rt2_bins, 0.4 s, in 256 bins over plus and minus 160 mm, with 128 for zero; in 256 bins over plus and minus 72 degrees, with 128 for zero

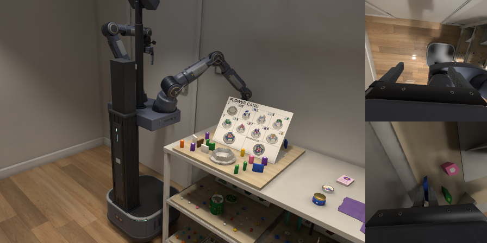R 461 -512 61, -1 0 -100, -97 25 1, 9. L 270 267 400, 0 0 -100, 0 -100 0, 110. Base. Camera -1210 -1404 776, 71 61 -36, 66 -75 4

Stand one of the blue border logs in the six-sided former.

0 124 125 187 128 128 130 241 128 128 128 128 128 128 0 128 128 128
